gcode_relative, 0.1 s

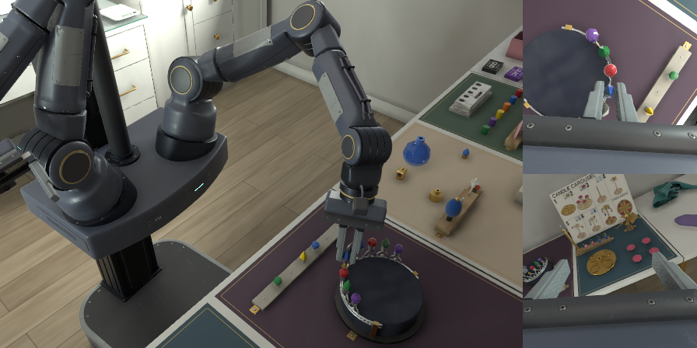R 202 -353 300, 92 -19 -36, -29 -92 -27, 110. L 601 32 120, 13 -31 -94, -93 -36 -1, 15. Base. Camera 804 -520 809, -45 61 -65, 80 60 0

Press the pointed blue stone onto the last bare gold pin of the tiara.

T2 G91 G1 X-0.7 Y0.3 Z-3.3 A0.0 B0.0 C0.0 S0.0
